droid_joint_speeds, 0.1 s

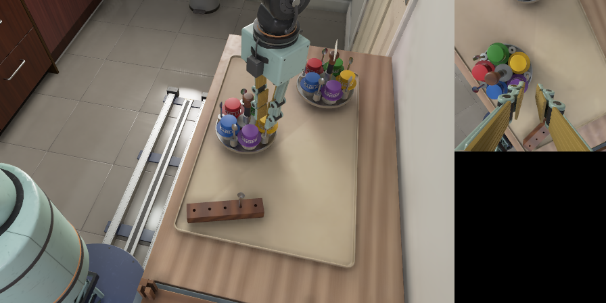R joints 54 32 116 0 32 -16, 428 -545 998, 0 -1 -100, -61 -79 1, 26. Torso joints 156. Camera -180 -590 1684, 57 13 -81, 23 -97 0

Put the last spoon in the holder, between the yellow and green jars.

[0.27, -0.14, 0.29, 0.03, -0.13, 0.77, 0.85, 0.000]
